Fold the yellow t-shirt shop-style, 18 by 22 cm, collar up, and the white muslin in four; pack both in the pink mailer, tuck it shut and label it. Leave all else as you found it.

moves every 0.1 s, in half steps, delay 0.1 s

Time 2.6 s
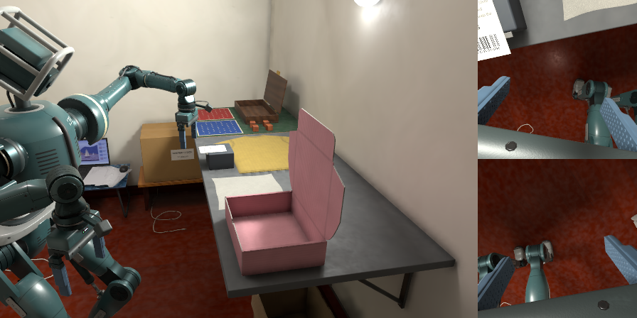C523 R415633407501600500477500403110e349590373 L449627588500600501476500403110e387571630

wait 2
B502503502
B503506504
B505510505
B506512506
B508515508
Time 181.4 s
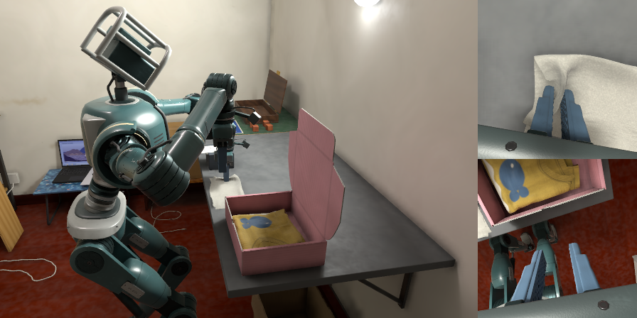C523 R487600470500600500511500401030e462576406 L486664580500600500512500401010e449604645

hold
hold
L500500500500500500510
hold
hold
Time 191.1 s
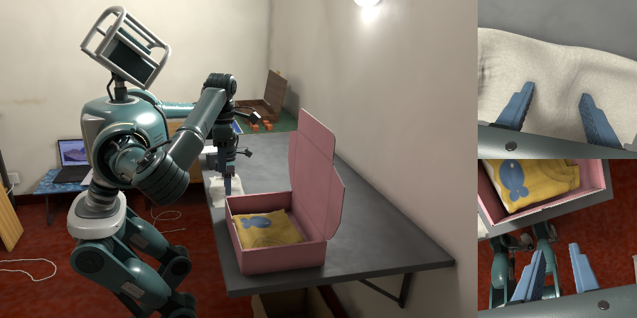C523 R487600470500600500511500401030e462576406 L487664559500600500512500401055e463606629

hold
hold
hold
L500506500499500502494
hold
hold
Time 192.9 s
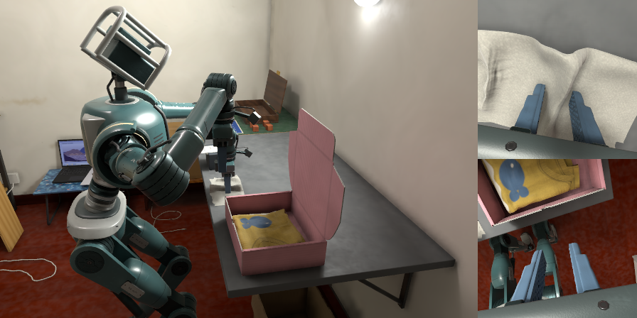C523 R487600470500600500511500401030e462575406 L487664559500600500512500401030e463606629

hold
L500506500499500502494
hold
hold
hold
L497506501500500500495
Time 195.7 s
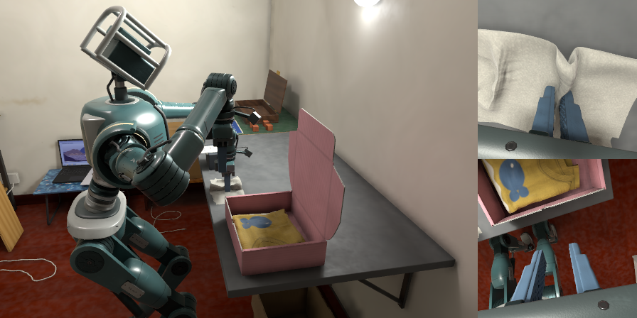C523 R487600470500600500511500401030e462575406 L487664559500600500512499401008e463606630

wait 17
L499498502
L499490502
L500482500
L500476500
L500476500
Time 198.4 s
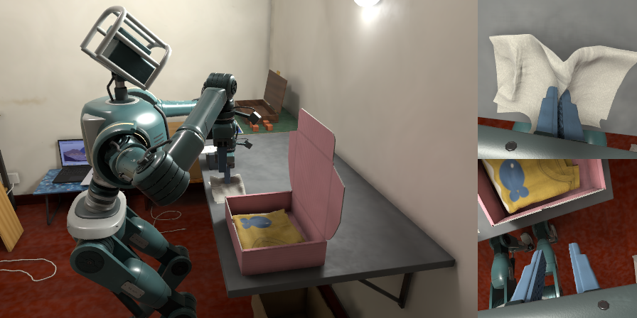C523 R487600470500600500511500401030e462575406 L487655559500600500512500401003e464602630

L502468501
L502466501e501476503
L502466501
L504468499500498500500
L508468501
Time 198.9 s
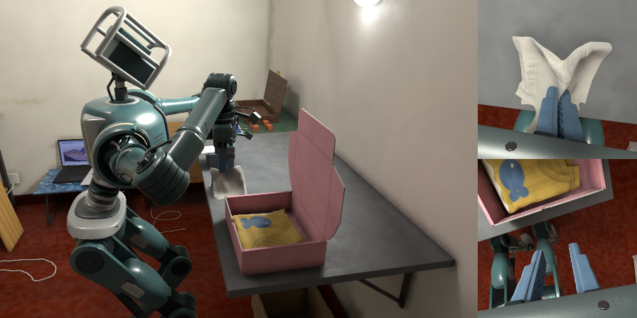C523 R487600470500600500511500401030e462576406 L488646559500600500512500401003e464597630

L514468503500498500500
L522466505500496500500
L528468505
L532472506500498500500
L532478506500496500500
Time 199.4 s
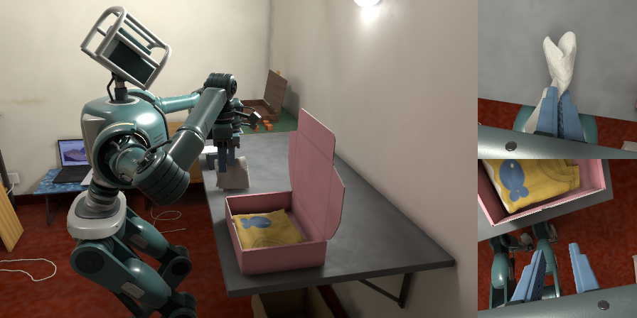C523 R487600470500600500511500401030e462576406 L492637560500600500514500401003e465592629

L534484507
L534490507500496500500
L535492508
L538492506501498498500
L540494507501498498500
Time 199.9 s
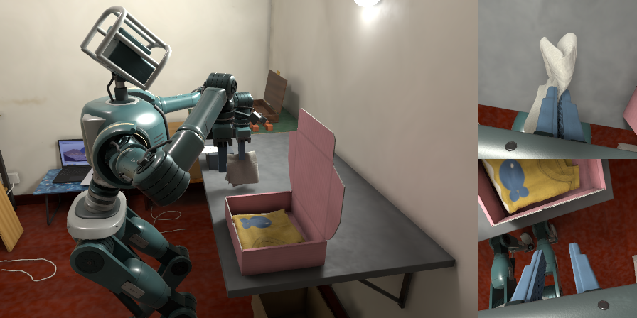C523 R487600470500600500511500401030e462576406 L502632562500600500517500402003e466590627

L542496508500496500500
L546498509
L544498508501498498500
L527500507501498498500
L508500503
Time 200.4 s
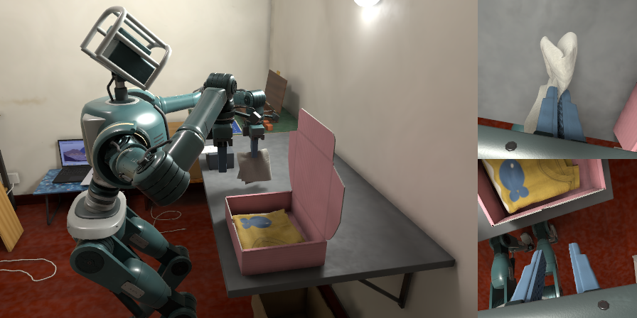C523 R487600470500600500511500401030e462576406 L513631564500600500520500402003e469590623

hold
hold
hold
hold
hold
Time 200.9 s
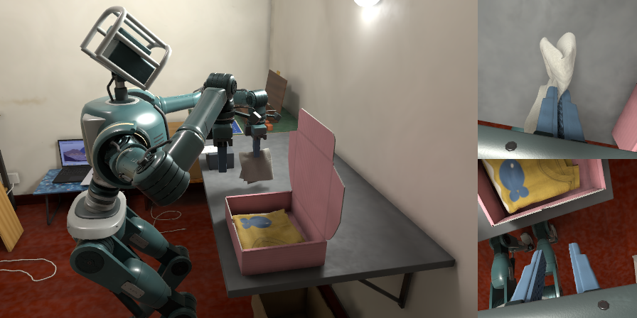C523 R487600470500600500511500401030e462576406 L514631565500600500520500402003e469590623

hold
hold
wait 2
R500498500 L500498500e501488498
R500488500e498486499 L500486500e500480500
R500470500e498468499 L500470500e501470498
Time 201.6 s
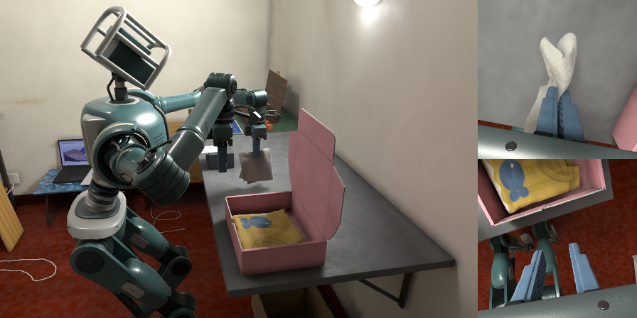C523 R487600470500600500511500401030e462576406 L514631564500600500520500402003e469589623

R500456500e500458500 L500458500e501460498
R500450500e501456503 L500448500e501454498
R500456500e501460503 L500454500e501458498
R500464500e502466501 L500464500e501464498
R500466500e500466500 L500468500e501466498
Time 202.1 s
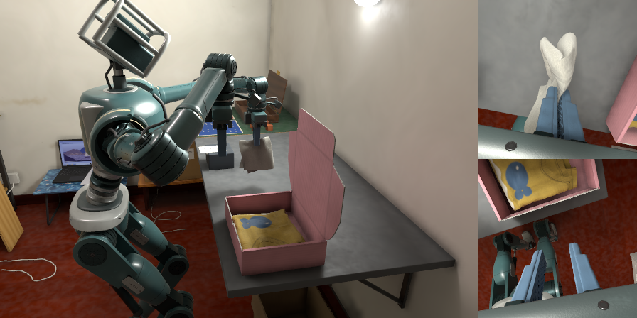C523 R487588470500600500511500401030e462565407 L514619565500600500520500402003e469578623

R501470498e500468500 L500470500e501468498
R500470500e501468498 L500470500e501468498
R500476500e497468497 L500476500e500470500
Re497482497 L500490500
hold
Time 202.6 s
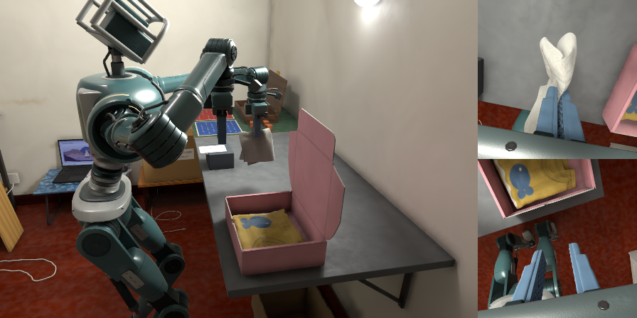C523 R487580470500600500511500401030e462556407 L514611565500600500520500402003e469569623

hold
L500498500
hold
hold
B500499500
B499496500
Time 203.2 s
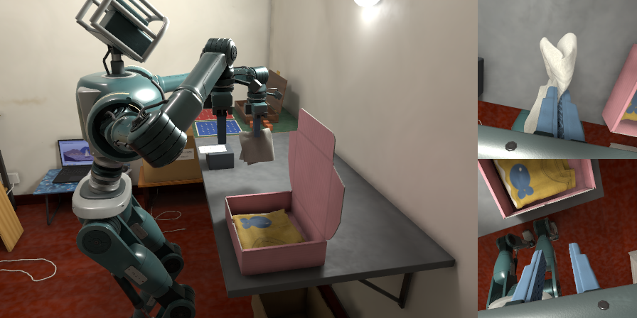C523 R487580470500600500511500401030e462555406 L514611565500600500520500402003e469568623

B499491500
B498487500
B497483500
B496479500
B496475500
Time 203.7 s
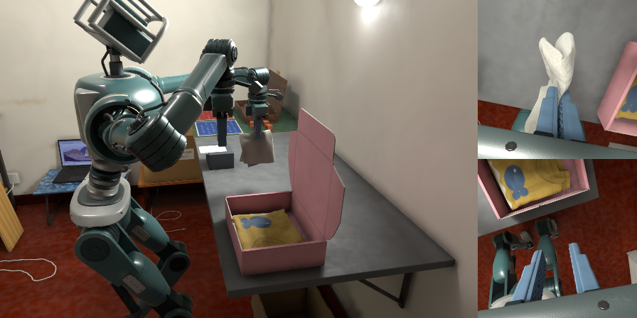C523 R488580464500600500511500401030e462555401 L515611559500600500520500402003e469568617

B495472500
B495470501
B495468501
B494466500
B494464500
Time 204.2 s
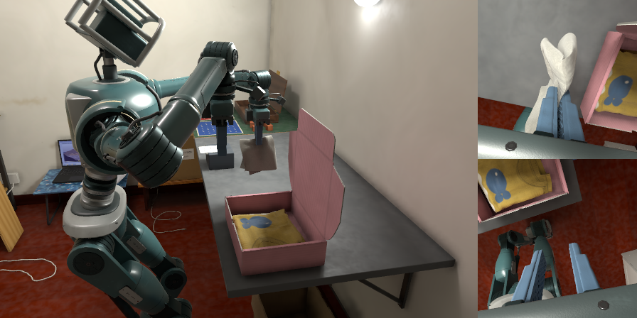C523 R488580449500600500511500401030e463555385 L515611543500600500520500402003e469568601

B494463500
B494463500
B494463501
B494464501
B494466500
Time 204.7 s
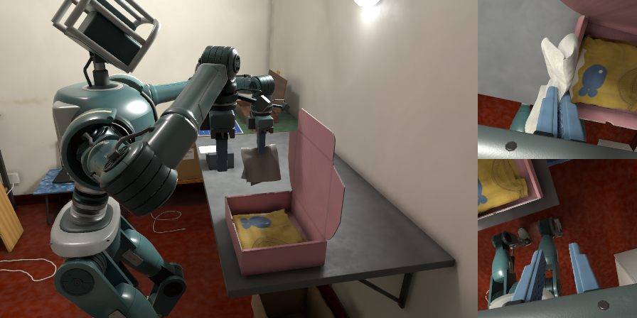C523 R489580428500600500511500401030e464555364 L516611523500600500520500402003e470568581

B494467500
B495469500
B495472500
B496476500
B496479501
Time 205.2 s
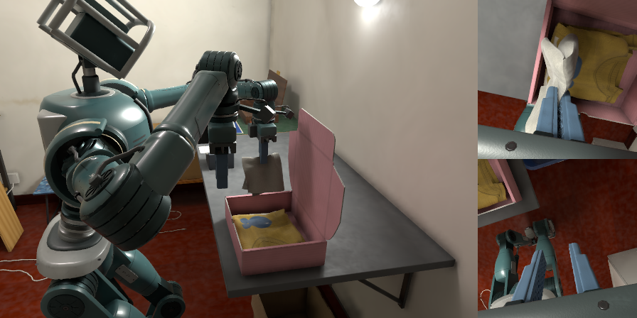C523 R490580410500600500511500401030e465555346 L517611504500600500520500402003e471568563

B497483501
B498487500
B499491500
B499495500
hold
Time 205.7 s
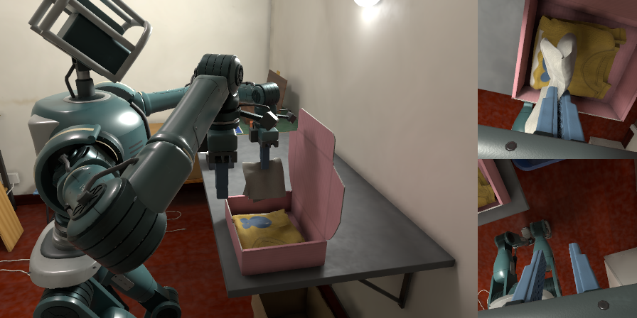C523 R491580401500600500511500401030e465555338 L517611496500600500521500402003e471568554

hold
hold
hold
hold
hold
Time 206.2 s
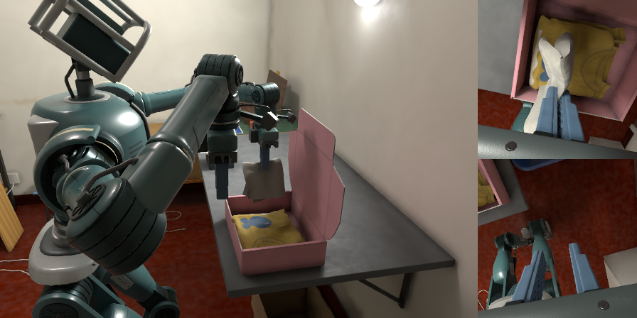C523 R491580401500600500511500401030e465555337 L517611496500600500521500402003e471568554

hold
hold
hold
hold
hold
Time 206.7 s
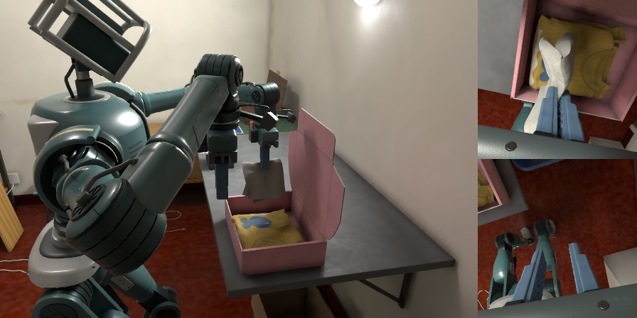C523 R491580401500600500511500401030e465555337 L517611495500600500521500402003e471568554

hold
hold
hold
hold
hold
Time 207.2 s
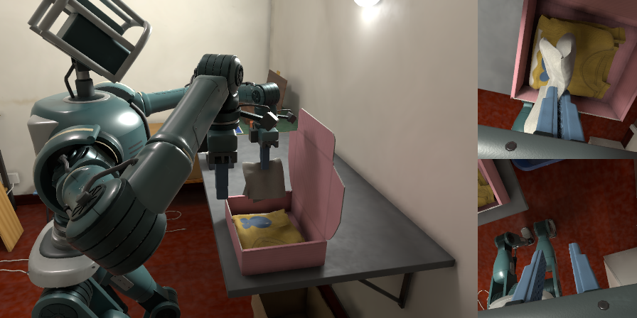C523 R491580401500600500511500401030e465555337 L517611495500600500521500402003e471568554

hold
hold
hold
hold
hold
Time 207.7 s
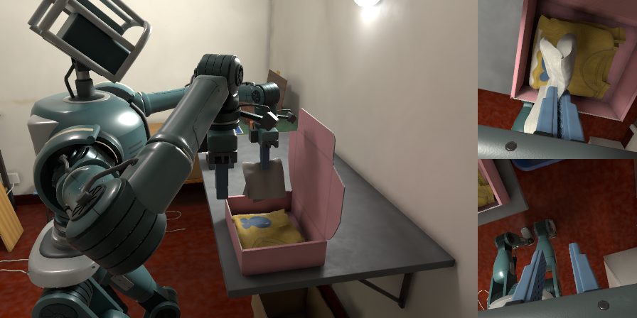C523 R491580401500600500511500401030e465555337 L517611495500600500521500402003e471568554

L505504478
L509508459
L510512451
L509512453
L508514456
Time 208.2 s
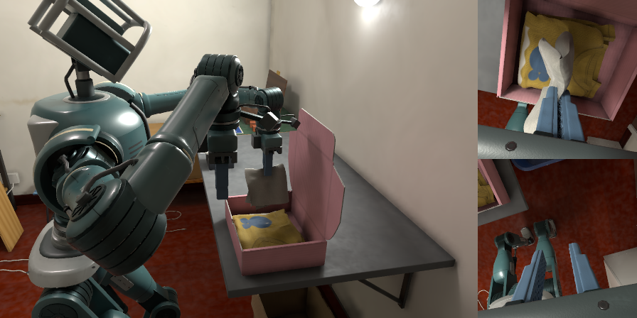C523 R491580401500600500511500401030e465555337 L519613487500600500521500402003e474569548

L508516458
L510516457
L510518457
L509520454
L509522454
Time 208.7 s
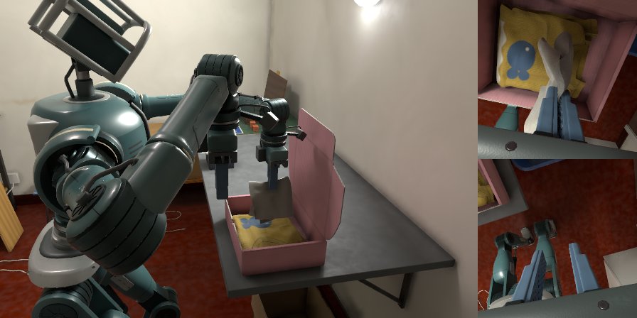C523 R491580401500600500511500401030e465555337 L522618475500600500521500402003e478571537

L508524456
L509526459e508506458
L507526466e507504466
L504524476500502500500
L502524488
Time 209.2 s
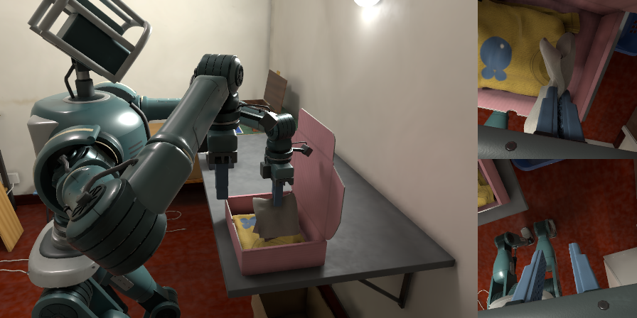C523 R491580401500600500511500401030e465555337 L524625464500600500521500402003e481573526

L501522496
L501522498
L501522498
L500520500
L499518504
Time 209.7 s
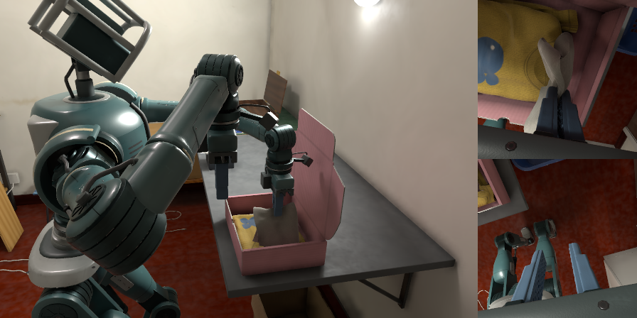C523 R491580401500600500511500401030e465555337 L524631463500600500520500402003e481577524

L499518510498500499500
L497516514
L497514520496500499500
L494514523
L494516523496500501500
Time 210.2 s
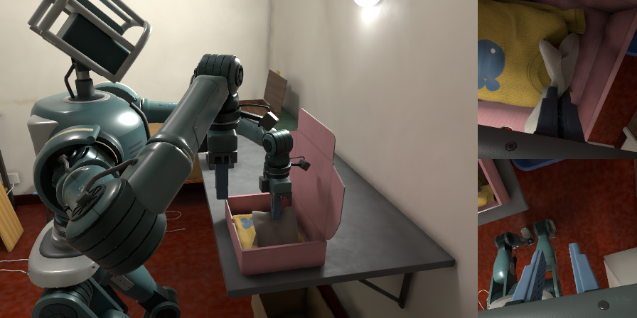C523 R491580401500600500511500401030e465555337 L524635467501600498520498402003e480580528

L496516520496500501500
L497516520496500499500
L497516520496498499500
L496518520496500501500
L495516522494500500500
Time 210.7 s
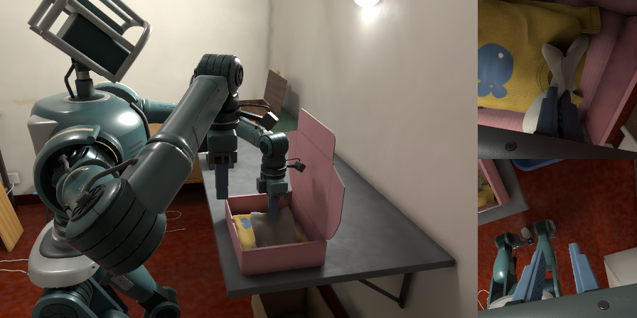C523 R491580401500600500511500401030e465555337 L522640472501600494520494402003e478583536

L497516522494500498500
L497516520494500498500
L496518520494500498500e489506528
L496516520494500498500
L495514522494500500500
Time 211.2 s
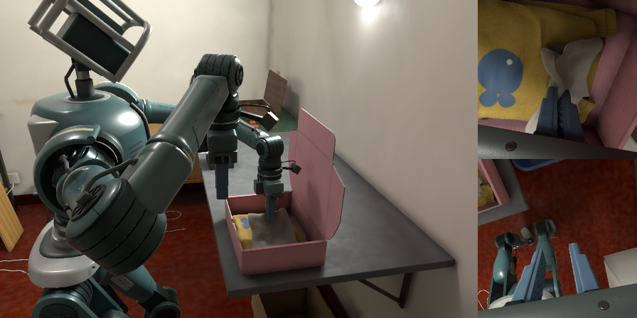C523 R491580401500600500511500401030e465555337 L521645478503599489520488403003e475586543

L495516522494500500500
L497516522494500500500
L497516522494500498500
L495516522494500498500
L496516520492500499500
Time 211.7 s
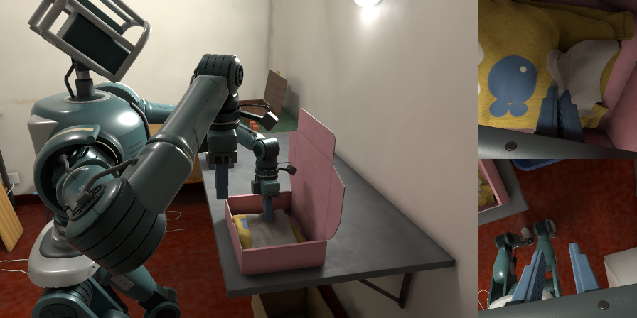C523 R491580401500600500511500401030e465555337 L520649484504598483520482404003e471589551

L496512518492500499500
L496512518494500498500
L496512518496500499500
L499510516496500499500
L499508516496500501500
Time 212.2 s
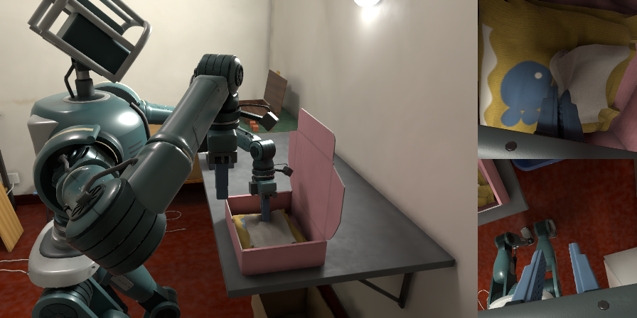C523 R491580401500600500511500401030e465555337 L519653489505597477520476405003e467592557

L497508514496500501500
L497506514496500499500
L496506511496500499500
hold
hold
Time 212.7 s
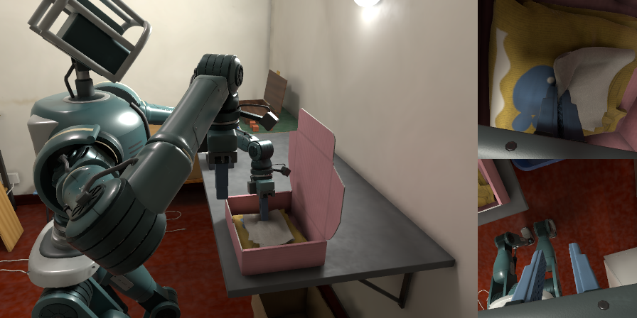C523 R491580401500600500511500401030e465555337 L518655493506596473519473406003e463594561

L500500500
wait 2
L501500504500500500506
L500500506500500500512
L498500506502500501500
L498500506504500501508
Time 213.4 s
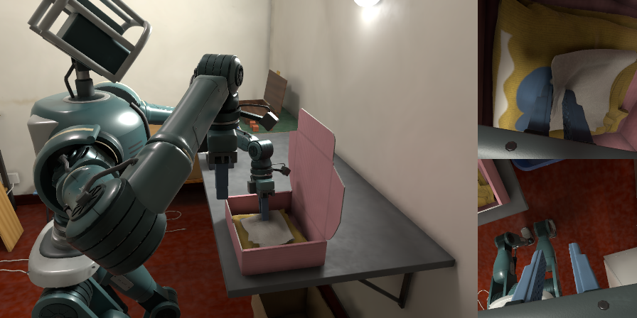C523 R491580401500600500511500401030e465555337 L518655494505596473519473406015e463594561

L497500508506500502500
L499500508506500500508
L499498508506500500500
L499498508506500502500
L499498510508500503500
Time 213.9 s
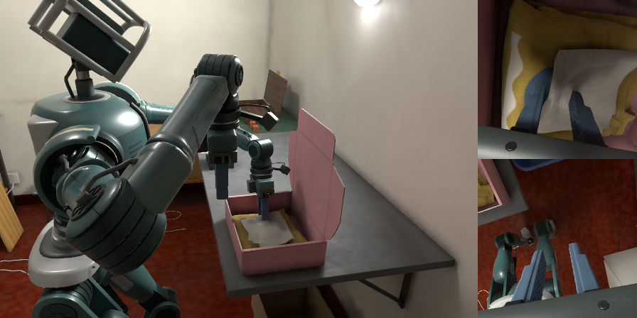C523 R491580401500600500511500401030e465555337 L518654496504598479520478404030e463593561

L498498512510500501500
L498494512512500502500
L497490509512500502500
L497484509510500501500
L497478508510500501500e507478498
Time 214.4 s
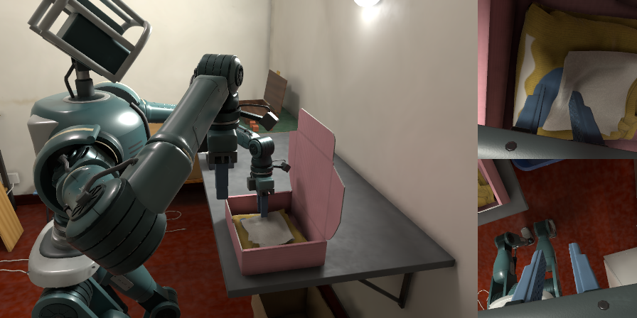C523 R491580401500600500511500401030e465555337 L517653499503599488520488403030e465591560

L500472506509500503500e511476493
L499466504508500503500e508476496
L499462502508500503500
L499460502508500503500
L501456498506500500500
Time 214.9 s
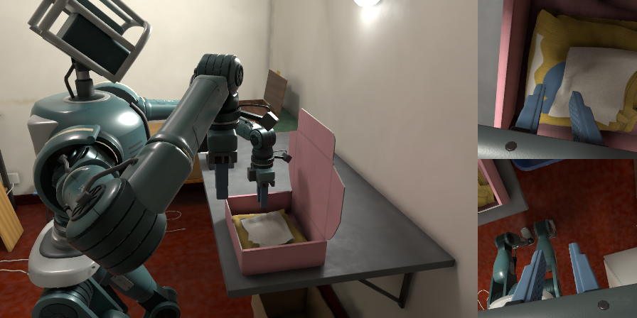C523 R491580401500600500511500401030e465555337 L517644500500600497520496402030e467584559

L501456496506500500500
L501472498
L500490500
L500500500
hold
L501500496500500500497
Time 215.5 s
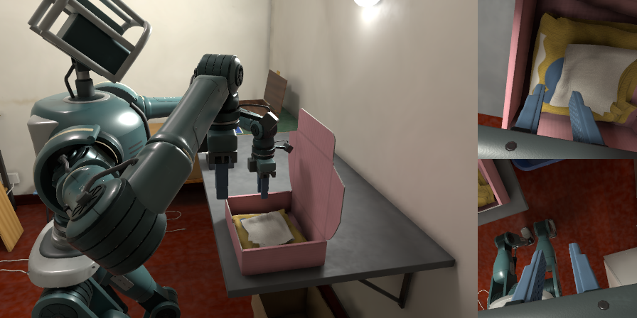C523 R491580401500600500511500401030e465555337 L517636500500600500520500402030e469580557

L508502477499500497500
L516502459498500493495
L521502450497500491500
L522502453497500491494
L523504455497500491500e517496468
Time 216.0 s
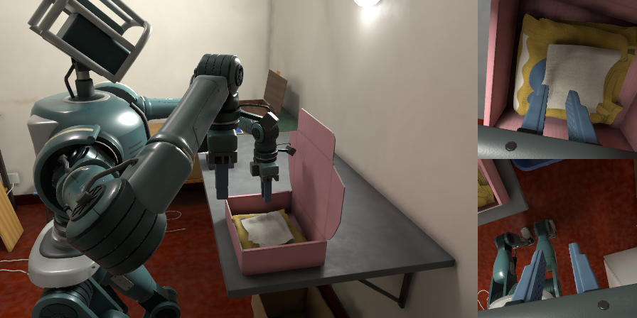C523 R491580401500600500511500401030e465555337 L520636492505600499520498402022e472581552

L527504456495500490494
L528504459496502488500
L528506461496502488497
L527508463496500488500
L529508463496500488495
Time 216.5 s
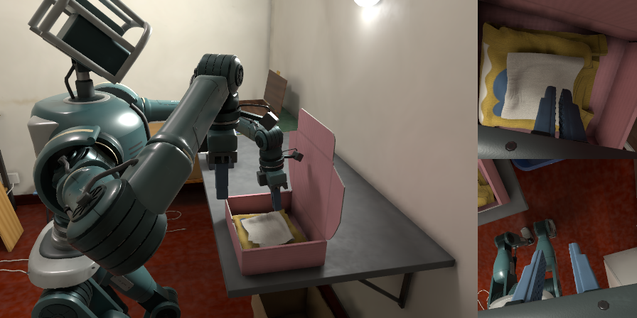C523 R491580401500600500511500401030e465556337 L527638480514599495519492402005e476581544

L533512465496502488500
L539516466496502486500
L542524468495502484500
L544528468495502484500
L542530474496502486500
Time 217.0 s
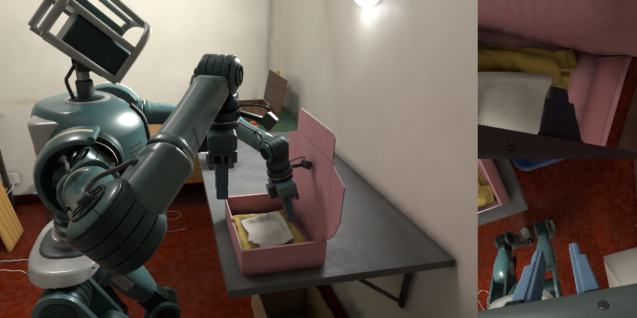C523 R491580401500600500511500401030e465556337 L537642471527596491516486402000e478585536

L536532480496502488500
L530530487497502491500
L524530491498502493500
L521528494498500493500e501510484
L518528497
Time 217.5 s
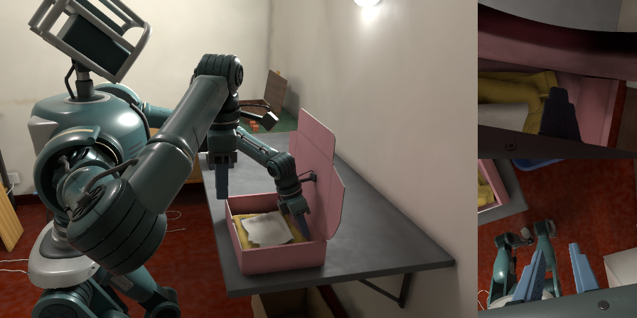C523 R491580401500600500511500401030e465556337 L547651466536593488513482403000e479591529

L513528498499500497500
L511528499499502497500
L506518500
hold
hold
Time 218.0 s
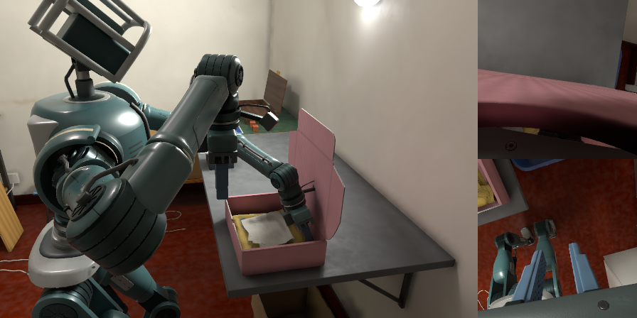C523 R491580401500600500511500401030e465555337 L550658466538591487512481403000e478594526

L497506501
L497512503
L499514502
L500512500
L498512499
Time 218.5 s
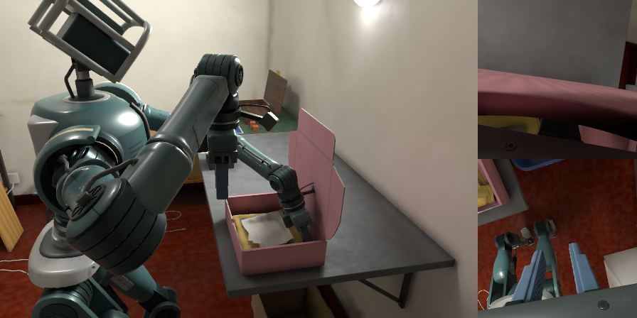C523 R491580401500600500511500401030e465555337 L550660466538591486512480403000e478595526

L500510500
L500504500
hold
hold
L496502499499500502500
L490502499499500504500
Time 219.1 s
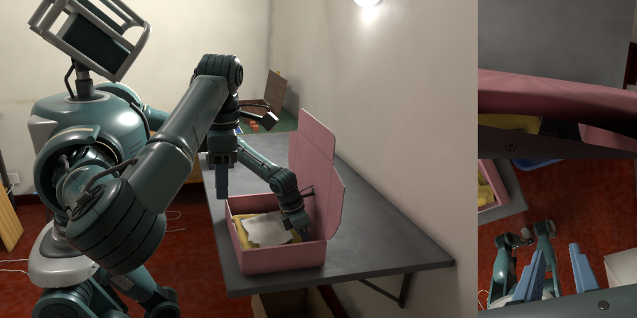C523 R491580401500600500511500401030e465555337 L550662466538591487512481403000e478596525

L486502497500500506500
L488502498500500506500
L489500496498500506500
L489500496498500506500
L488502498
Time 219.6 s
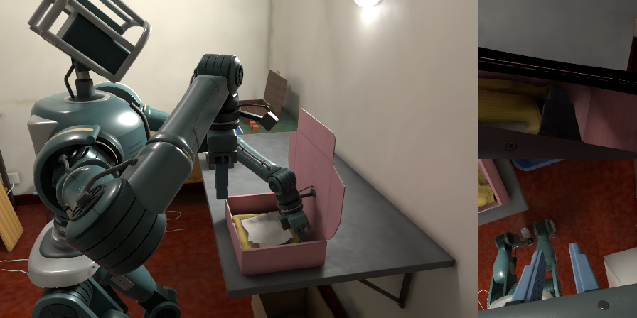C523 R491580401500600500511500401030e465555337 L547662465534593486513480403000e478596526

L488502498501500504500
L488502498500500506500
L489500496498500506500
L489502496498500506500
L490502499498498506500
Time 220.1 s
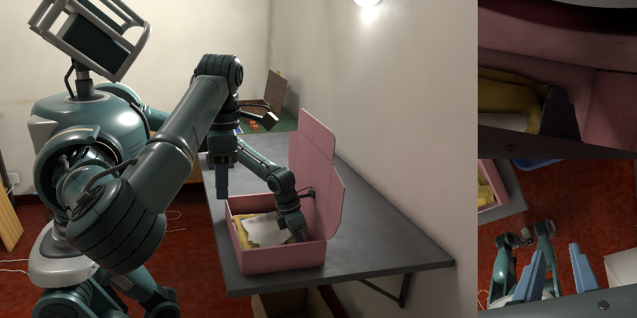C523 R491580401500600500511500401030e465555337 L544662464530594485514480403000e477596527

hold
L498502499
hold
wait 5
L498496499
L499492497
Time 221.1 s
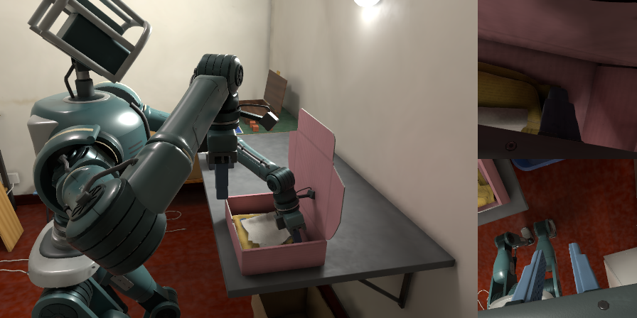C523 R491580401500600500511500401030e465555337 L542662464528595484515480403000e477597527

L501486498
L501482498
L499478502502500501500e505480504
L497474503501500503500
L494468506502500507500
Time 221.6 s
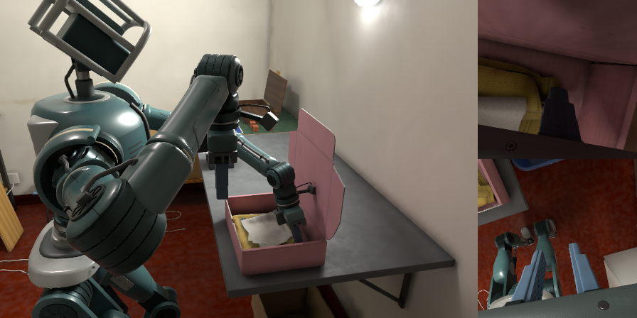C523 R491580401500600500511500401030e465556337 L542657464527595485515480403000e478594527

L493464508503500509510
L492462510506498508508
L489460513506498508512
L488462517503500509500
L489462522503500509510
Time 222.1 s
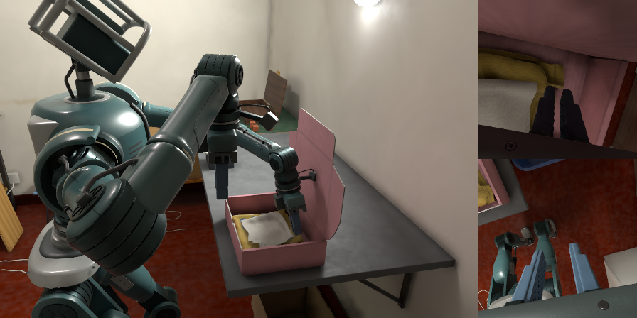C523 R491580401500600500511500401030e465556337 L539647467520597489517485403012e479588529

L485464527506498508500
L483462532506498508506
L482462536504500508500
L480462542504500508506e496472532
L476462547505498510500
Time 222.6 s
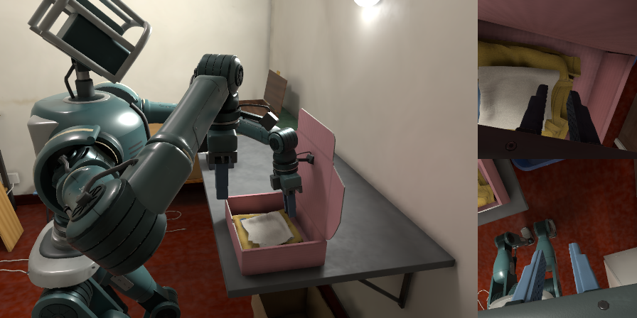C523 R491580401500600500511500401030e465556337 L535636475512599492519490402028e479583534

L476462553505498510500
L475462557505500510500
L472460560508500509500
L470460564508500509500
L471464562505500510500
